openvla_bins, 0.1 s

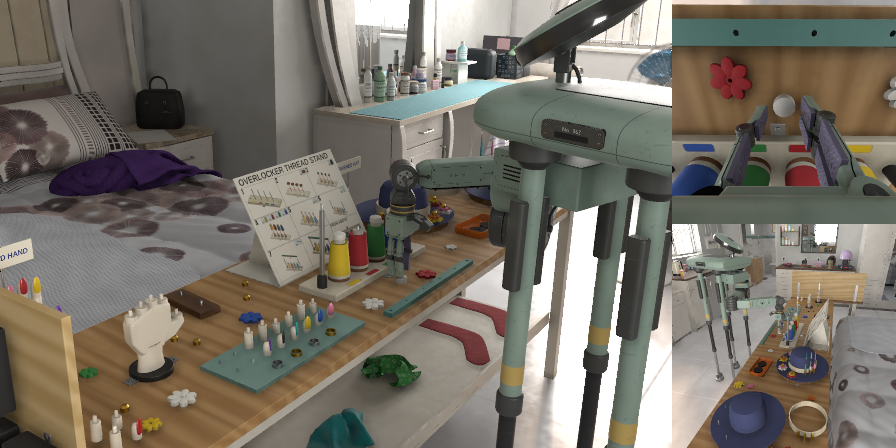R 169 110 1990, 0 95 32, -59 26 -77, 42. Base. Camera 786, 0 -95 -32

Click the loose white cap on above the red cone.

128 133 130 128 128 128 89 128 128 128
